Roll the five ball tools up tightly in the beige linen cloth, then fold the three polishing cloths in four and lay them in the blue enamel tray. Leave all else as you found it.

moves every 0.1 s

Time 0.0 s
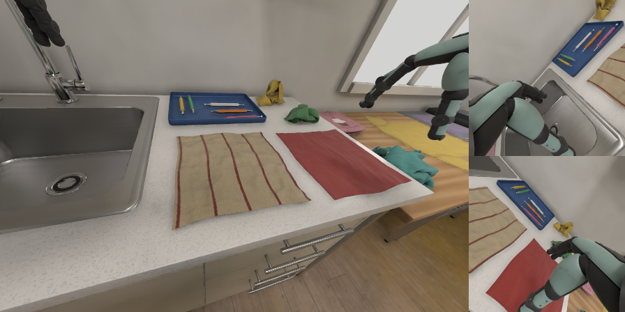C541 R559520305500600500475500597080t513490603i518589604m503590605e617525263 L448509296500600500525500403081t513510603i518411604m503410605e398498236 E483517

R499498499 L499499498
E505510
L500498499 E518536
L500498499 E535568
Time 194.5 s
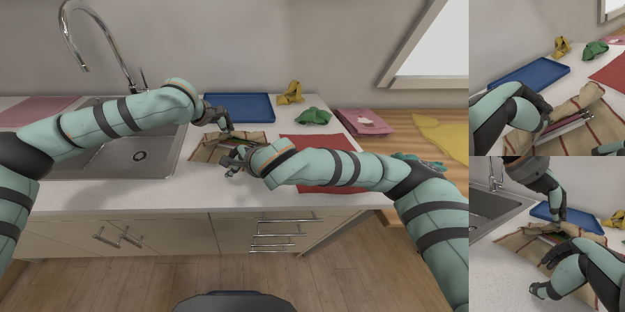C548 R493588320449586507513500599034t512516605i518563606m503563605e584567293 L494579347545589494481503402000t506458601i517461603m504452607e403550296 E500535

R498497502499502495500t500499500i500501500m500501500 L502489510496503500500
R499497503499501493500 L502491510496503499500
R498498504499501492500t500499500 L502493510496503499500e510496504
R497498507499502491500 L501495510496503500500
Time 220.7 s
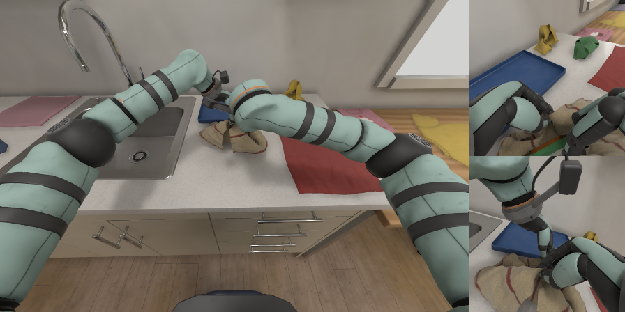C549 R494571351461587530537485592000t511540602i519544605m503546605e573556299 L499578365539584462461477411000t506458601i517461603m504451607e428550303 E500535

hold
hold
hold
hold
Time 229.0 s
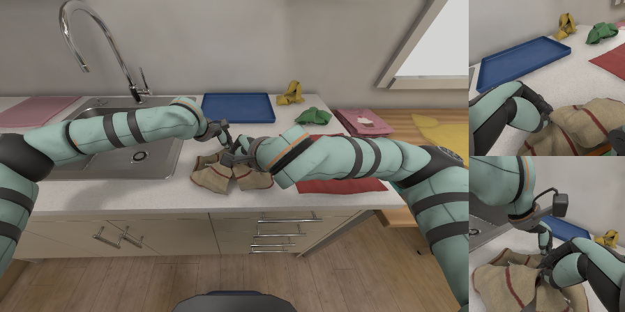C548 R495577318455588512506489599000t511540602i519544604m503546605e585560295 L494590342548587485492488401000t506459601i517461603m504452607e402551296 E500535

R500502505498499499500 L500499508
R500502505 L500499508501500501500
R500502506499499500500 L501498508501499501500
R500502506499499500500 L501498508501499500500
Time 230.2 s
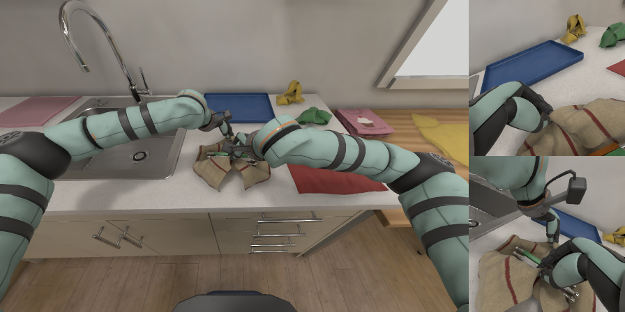C548 R495583326457590504502496600000t511540602i519544605m503546605e585564294 L494590355546588491495492400000t506459601i517461603m504452607e408552298 E500535

R500503504499499500500 L500499507501500501500
R500503504499500499500 L501498506502499501500
R500503504498500499500 L500498507
R500503503 L500498507
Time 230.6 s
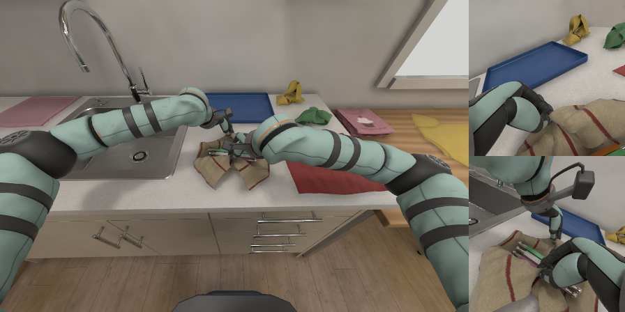C548 R495585328458591502502499600000t511540602i519544605m503546605e585565294 L494590359545589492495494400000t506459601i517461603m504452607e410552299 E500535

R500503503499499500500 L500498506501499500500
R500504504498499500500 L500498506502499501500
R500504503498499499500 L500499506
R500503502 L500499506501500500500
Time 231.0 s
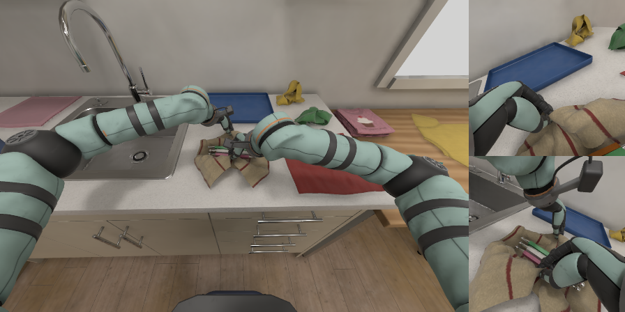C548 R495588330459591499500502600000t511540602i519544605m503546605e585566294 L494590362544589494496495400000t506459601i517461603m504452607e412553299 E500535

R500502502499499499500 L500498506502500500500
R500502502 L500498506502499501500
R500502502499499500500 L500498506
R500502501498499500500 L500498507501499501500
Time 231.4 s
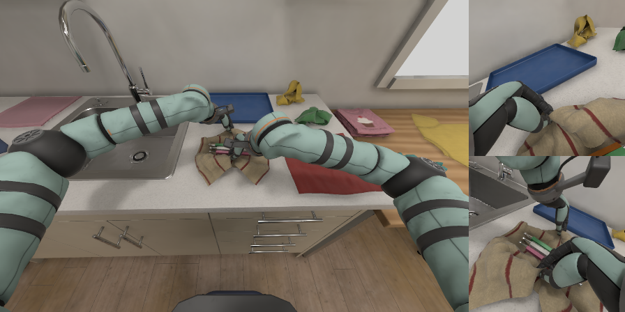C548 R495589331460591497499503600000t511540602i519544605m503546605e584567294 L494590366544590496497497400000t506459601i517461603m504452607e413553300 E500535

R500502500498500499500 L500498507
R500502500498499499500 L500498507502499501500
R499501500498499499500 L500498507
R500501500 L500498506
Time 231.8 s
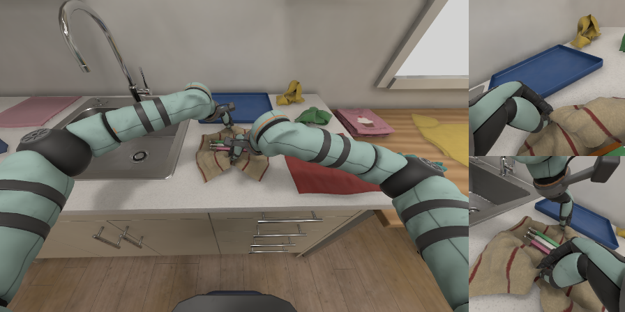C548 R495591332461592493498507600000t511540602i519544605m503546605e584567294 L494590370543590498498499400000t506459601i517461603m504452607e416553301 E500535

R500500500499500500500 L501498504501500500500
R500500500 L500499502
L500499500
L500498499
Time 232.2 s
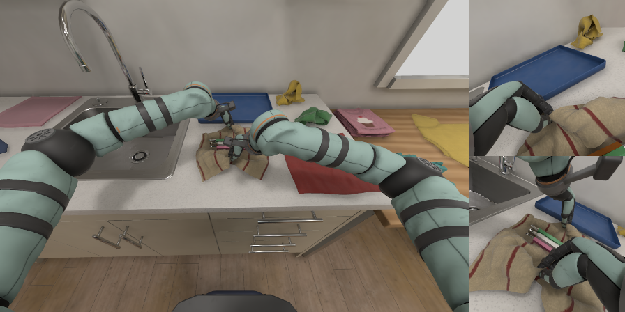C548 R495592332461592492498508600000t511540602i519544605m503546605e584567294 L495590371543590499498500400000t506459601i517461603m504452607e417553301 E500535

hold
hold
R500498498501500499500
R500499497502500498500
R500499495503501498500
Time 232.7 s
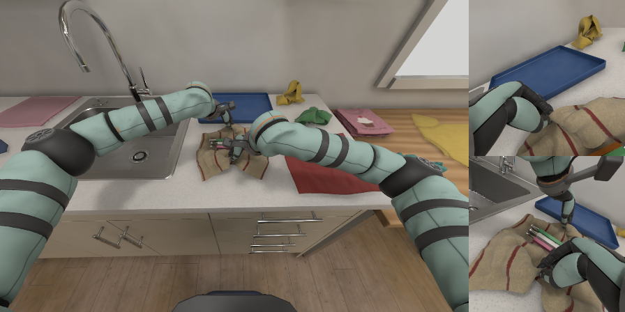C548 R495592332462592493498506600000t511540602i519544605m503546605e583567294 L495590371543590499498500400000t506459601i517461603m504452607e417553301 E500535

R499499494504502498500
R500500493505502497500
R500500492505502497500
R499501492505502497500
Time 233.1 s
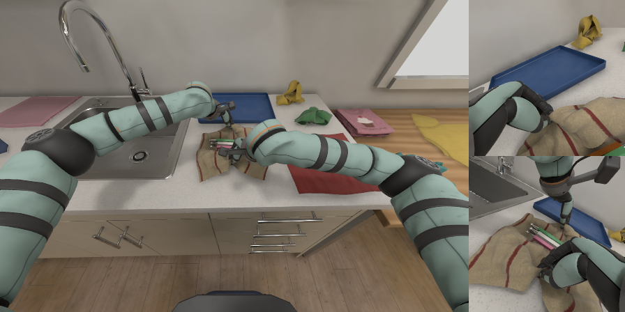C548 R495592330465594501501499600000t511540602i519544605m503546605e583566294 L495590371543590499498500400000t506459601i517461603m504452607e417553301 E500535

R499500492506502497500
R500499492505501498500
R500499493503501498500i497482491
R500499495502501498500t504516492i498487494m501493496
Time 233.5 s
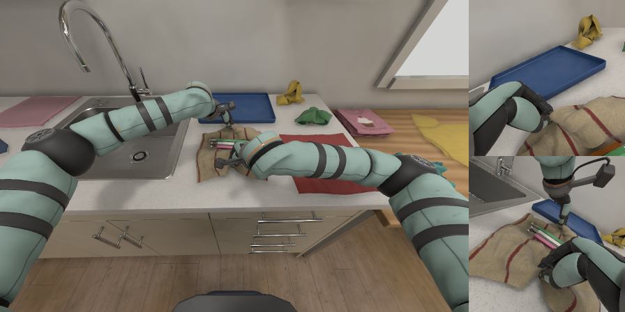C548 R495593327469595508503492600000t511540602i519544605m503546605e581566295 L495590371543590499498500400000t506459601i517461603m504452607e417553301 E500535

R499499495t503502499i498496498m501499498
R499499495501500499500t501490502i498505500m501504500
R500498496t501489503i497505501m500502500
R500498496501500499500t502484503i498509501m500506501
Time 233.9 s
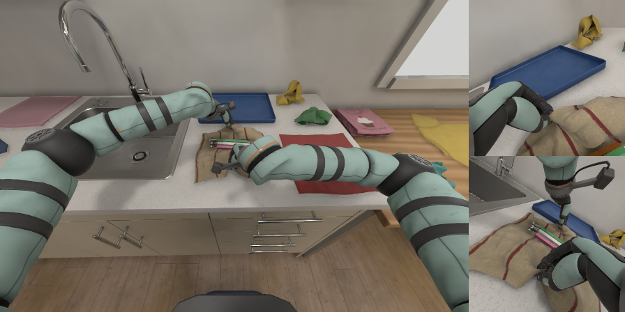C548 R495593326471595510504491599002t512533603i518547605m504549605e581566295 L495590371543590499498500400000t506459601i517461603m504452607e417553301 E500535

R500498495t501492501i499505500m500503500
R500498496t500494500i499506500m500506500
R500499496501501499500t500499500i500501500m500502500
R500499496t500496500i500505500m500505500
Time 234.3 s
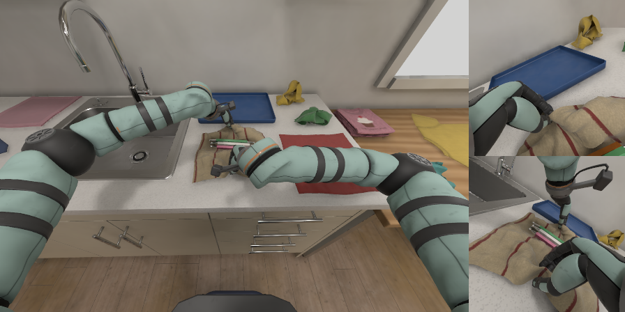C548 R495593324472595511504490599017t513525604i517554605m504554605e580566296 L495590371543590499498500400000t506459601i517461603m504452607e417553301 E500535

R500498496t500498500i500502500m500502500
R500498496t500494500i500506500m500505500
R500499496t500498500i500502500m500502500
R500499496501500499500t500494500i500505500m500506500
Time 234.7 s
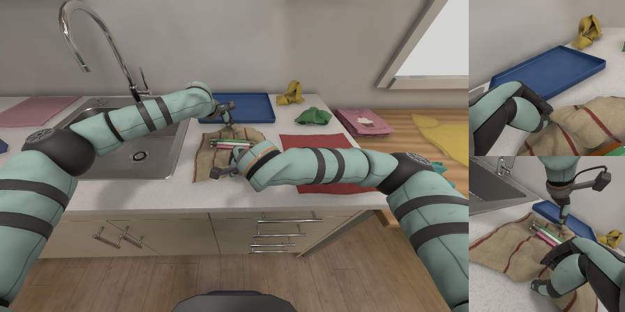C548 R495593323472595512504489599026t513520605i517559605m503558605e580566296 L495590371543590499498500400000t506459601i517461603m504452607e417553301 E500535

Rt500498500i500502500m500502500
R500498497501500499500t500494500i500506500m500506500
R500498496t500498500i500502500m500502500
R500498496501500499500t500494500i500506500m500506500
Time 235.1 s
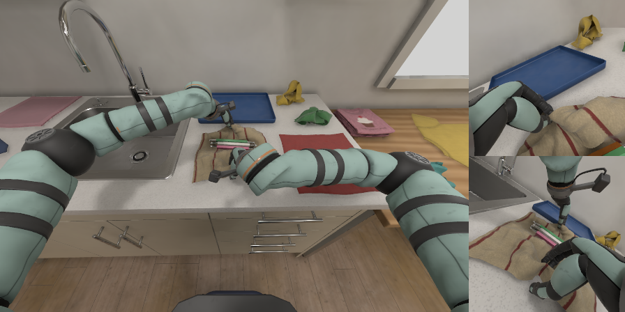C548 R495593322474596513504488599034t512516605i518563605m503563605e579565296 L495590371543590499498500400000t506459601i517461603m504452607e417553301 E500535

hold
R500497497500500501500
R501494497499500503500i500501500
R502491498498500504500
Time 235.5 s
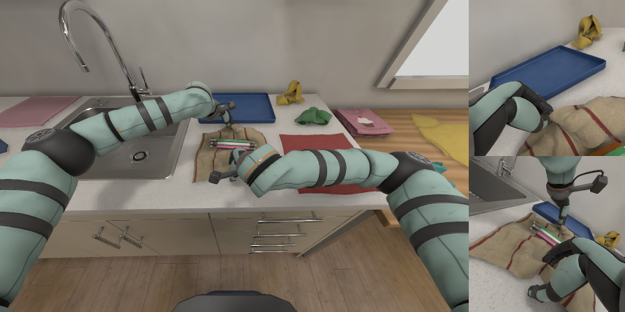C548 R495592321472595513504488599043t512512605i518568605m503568605e580565296 L495590371543590499498500400000t506459601i517461603m504452607e417553301 E500535

R503489498498500505500
R503488498498499505500
R503488498498499505500
R503491498
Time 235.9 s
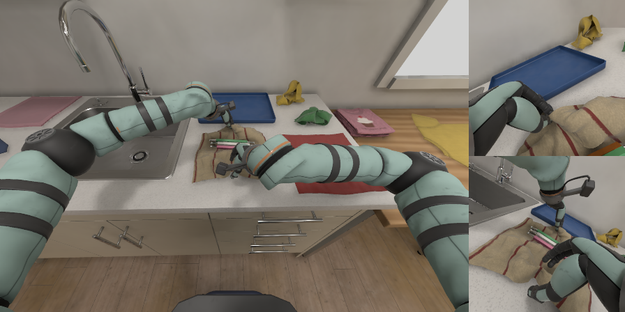C548 R496587321465593510504491600044t512511605i518567605m503568605e584564295 L495590371543590499498500400000t506459601i517461603m504452607e417553301 E500535

R501494498499500502500
R500495499
hold
hold
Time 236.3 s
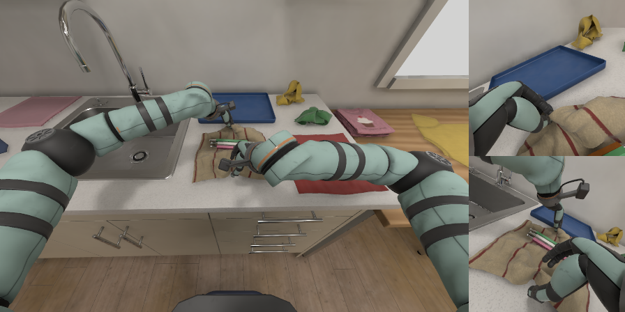C548 R496586321463593509504492600044t512511605i518568605m503568605e584563294 L495590371543590499498500400000t506459601i517461603m504452607e417553301 E500535

hold
R501499499t500503500i500498500m500499500 L500497498
R503498499500500501500t501508499i500495499m500498499 L500495498
R505497500t500502500i500499500m500499500 L501493497499501500500
R507497501499500501500t500506500i500496500m500497500 L502491496498502500500
